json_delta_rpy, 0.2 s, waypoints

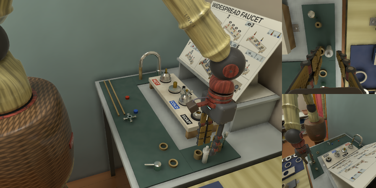R 653 -126 84, 0 1 -100, 24 -97 -1, 37. Camera 398 -597 599, 8 83 -55, 100 -10 -1

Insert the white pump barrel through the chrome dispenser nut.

{"arm": {"position": {"x": 0.3, "y": -0.1, "z": -11.9}, "rotation": {"roll": -0.1, "pitch": -0.1, "yaw": 0.0}}}
